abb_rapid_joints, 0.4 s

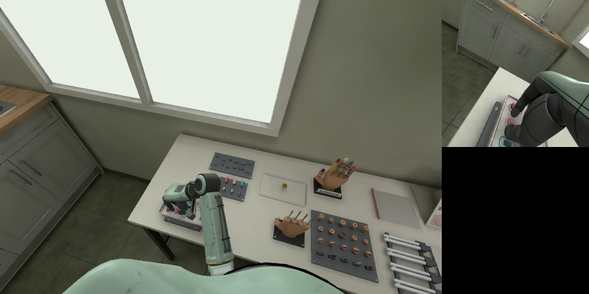R joints -52 3 108 36 -91 -48, 234 424 48, -12 1 -99, -33 94 5, 7, tips 19 37 148, 21 74 150, 8 53 90, -13 49 79. Torso joints 669. Base. Head 41 49. Camera 89 52 847, 50 44 -75, 66 -75 0
MoveAbsJ [-52.4,3.5,107.6,35.6,-91.0,-47.5], vmax, fine, tool0;
g_MoveTo 7.2;
Set_thumb [19.1,37.3,148.3];
Set_index [20.8,74.3,150.4];
Set_middle [8.3,52.7,89.5];
Set_ring [-13.3,48.8,79.4];
Set_torso [669.3];
Set_base [0.0,0.0,0.0];
Set_head [41.2,48.6];

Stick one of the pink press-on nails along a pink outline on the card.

MoveAbsJ [-52.2,4.3,107.3,35.5,-91.2,-46.9], vmax, fine, tool0;
g_MoveTo 0.0;
Set_thumb [19.7,42.7,148.6];
Set_index [21.8,68.1,150.5];
Set_middle [8.3,52.8,89.7];
Set_ring [-13.2,48.9,78.6];
Set_head [41.1,48.6];
